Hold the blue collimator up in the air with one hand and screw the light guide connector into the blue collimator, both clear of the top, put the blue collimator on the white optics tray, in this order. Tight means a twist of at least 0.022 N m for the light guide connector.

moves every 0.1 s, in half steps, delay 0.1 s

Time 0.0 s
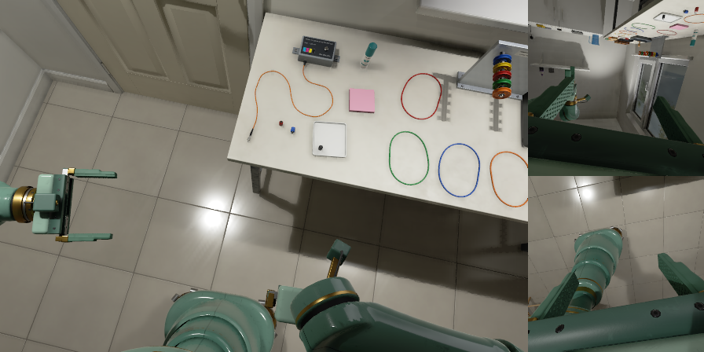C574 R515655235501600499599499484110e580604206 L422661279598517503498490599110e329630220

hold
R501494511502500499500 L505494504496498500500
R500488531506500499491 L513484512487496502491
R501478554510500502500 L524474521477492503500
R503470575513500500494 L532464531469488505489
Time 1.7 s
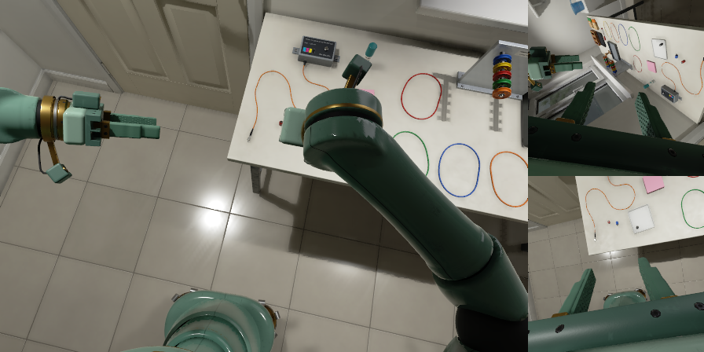C574 R517626306501591542598506483060e563600231 L452627307591539509462575554056e345611253

R502454605522502500500 L545448540456484507500
R502454605524500499491 L544448538456484507491
R502456600521500498500 L541450535461484507500
R501458594520502499500 L537454533462484506500
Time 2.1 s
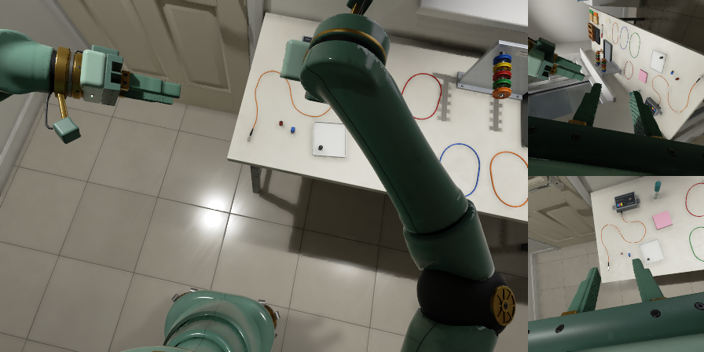C574 R517617329502584555598509484045e552598240 L462616316589546505454586522040e358601264

R502464578518502500500 L532460527469488505500
R501474555515500499500 L523470519477490503500
R501482533511500499500 L514482511486494503500
R500490513 L506492504
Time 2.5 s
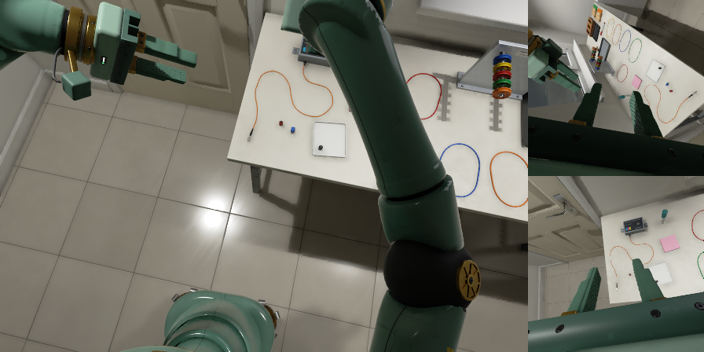C574 R518610345502578563598510484045e540593247 L468608322586550501450586498040e371593269

hold
hold
hold
L499498498
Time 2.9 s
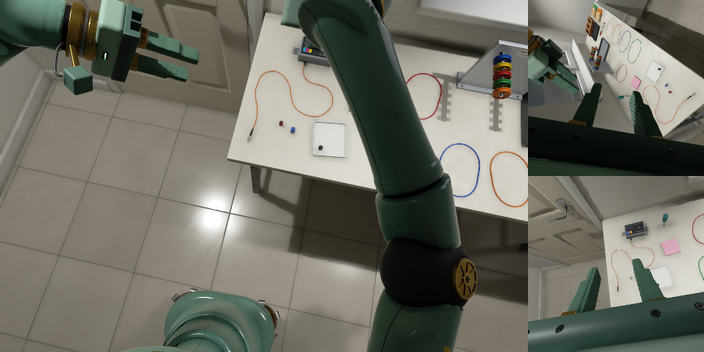C574 R518610346503577564598510484045e539593247 L468608322586550501450586498040e372593269

hold
R500502500 L499502498
R500510500e496518502 L500510500e498508501
R499518498e497528504 L500518500e498518501
R500524500e499532503 L500522500e496526502
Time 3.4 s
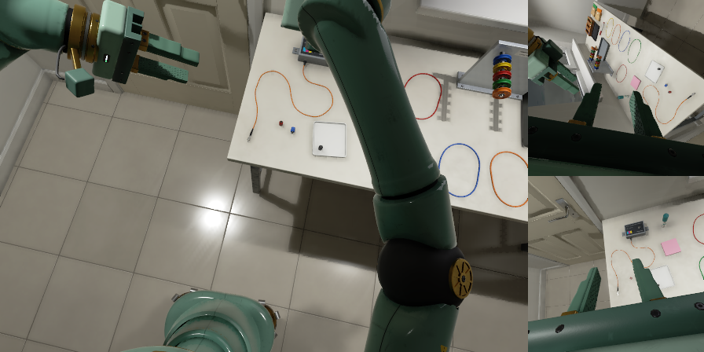C574 R518612346502577564598510484045e539594247 L468610322586550501450586498040e371593269

R500526500e499536503 L500526500e496532502
R499534498e499544503 L499534498e497538504
R500540500e502548504 L499540498e496542502
R502546499e502554504 L502548499e496548505
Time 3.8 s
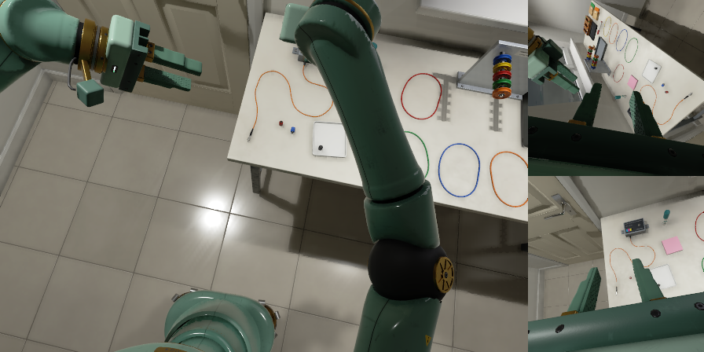C574 R517619346502577564598510484045e539603248 L468617322586550501450586498040e371600270

R502552499e505558504 L502552499e496552505
R500554500e505558504 L500552500e496552505
R500550500e505556504 L499550498e496550505
R499540498e503550505 L499542498e496546505
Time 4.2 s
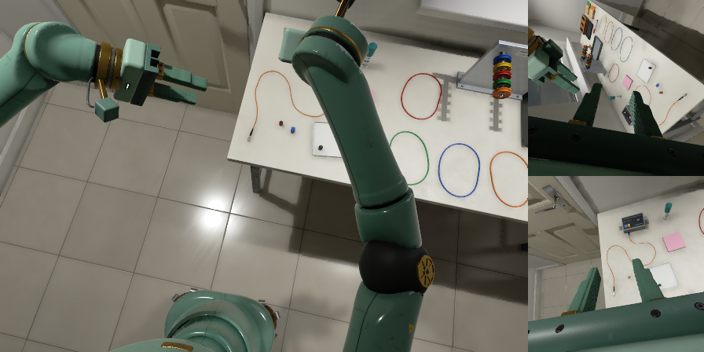C574 R518631346503577564598510484045e540615249 L468629322586550501450586497040e370611271

R499538498e505546504 L500538500e496542505
R499542498e505546506 L500540500e494544505
R500542500e505550506 L500542500e495546507
R500542500e504552507 L499542498497500499500e495546507
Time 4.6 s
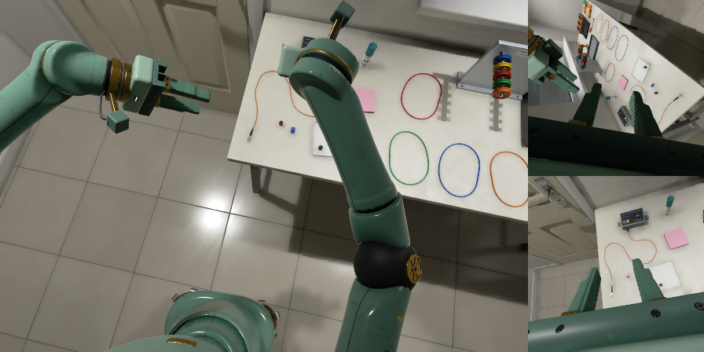C574 R518640346503577564598510484045e541626250 L468638322586550502450586498040e369621272

R500544500e504550507 L501542497e495546507
R499542498e505548506 L501540497500500500500e495544507
R501538497e505546506 L500540500e495544507
R502536499e505544506 L500538500e495540507
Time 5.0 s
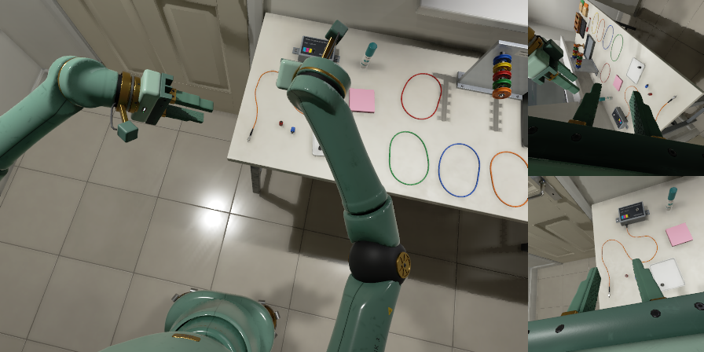C574 R518649346502577564598510484045e542637251 L468647322586550501450586497040e368631274

R500538500e505544506 L499538498e495540507
R499538498e506544508 L499538498e495542507
R500538500e506544508 L500538500e495542507
R500540500e505546509 L500538500e496542509
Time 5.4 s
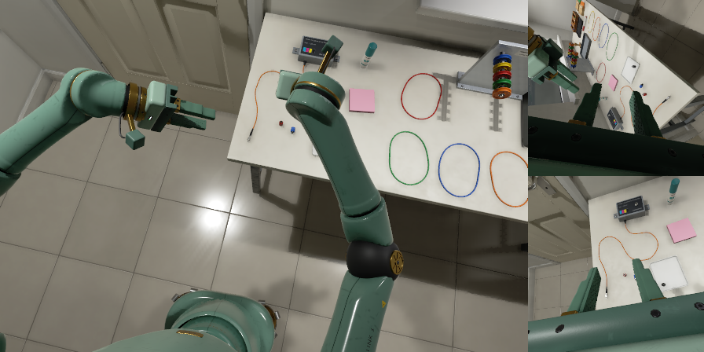C574 R518658346503577564598510484045e543647253 L468656322586550501450586497040e367640275

R500536500e505544509 L500534500e494540510
R499538498e507546510 L501538497e493542508
R501540497e507548510 L499540498e494544510
R502540499e507546510 L499540498e494544510
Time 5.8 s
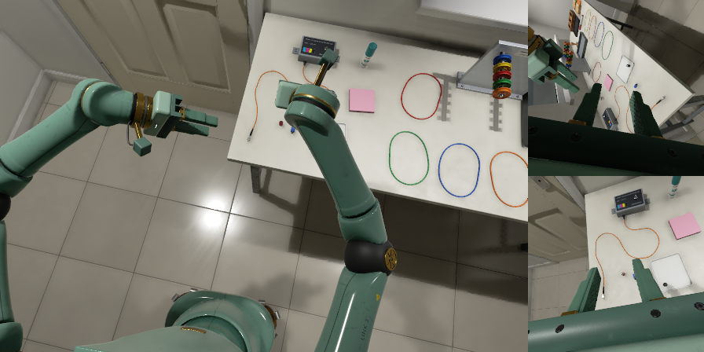C574 R518667346503577564598510484045e545657254 L468665322586550501450586497040e365649277

R502538499e507544510 L502538499e494542510
R499540498498500501500e507546510 L501540497e494544510
R499540498e505546511 L499538498e494544510
R500538500e507546510 L500536500e494542510
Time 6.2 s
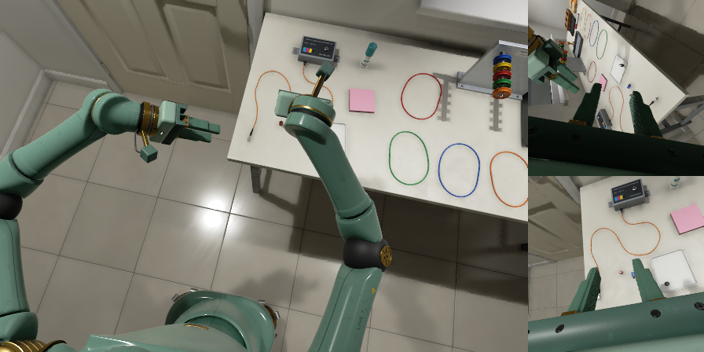C574 R518676346502577563598510484045e547667256 L468674322586550501450586497040e364659279

R500538500e507546510 L500538500e495544512
R499536498e508544512 L501538497e494544510
R499538498e510546511 L499540498e492544511
R499542498e510548511 L499542498e493546513
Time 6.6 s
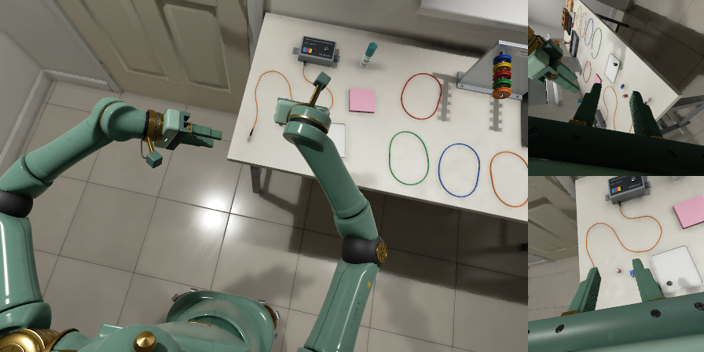C574 R518684346502577563598510484045e548677258 L469682322586550501450586497040e363669281

R502542499e510548511 L499542498e493546513
R500540500e510546511 L502540499e495546512
R499536498e510544511 L501536497e495544512
R501536497e510542511 L499534498e495544512
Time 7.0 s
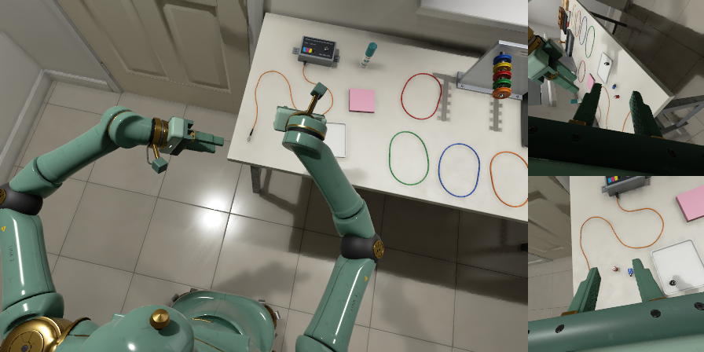C574 R518694346502577563598510484045e551688261 L469691323586550501450586497040e361679284

R501536497e510542511 L499534498e495542512
R499536498e511542512 L499536498e495542512
R499536498e513540512 L501538497e494546514
R500536500e514540513 L501536497e496546513
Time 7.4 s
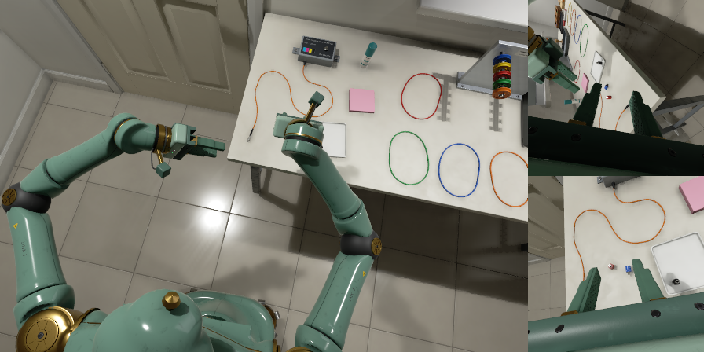C574 R518702346502577563598510484045e553697263 L468699322586550501450586497040e360688286

R501532497e514538513 L499532498e496544513
R498526496502500499500e514532513 L499526498e496540513
R499520498e513524512 L501520497e497534513
R499512498e510514506 L501514497e499524507
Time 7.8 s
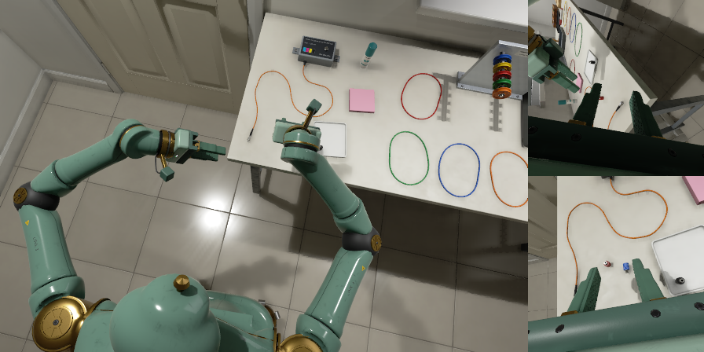C574 R518709346503577564598510484045e556705266 L468706322586550501450586497040e359698290

R500506496e507504501 L500506496e499514503
R500500496e504498500 L500502496502500499500
hold
hold
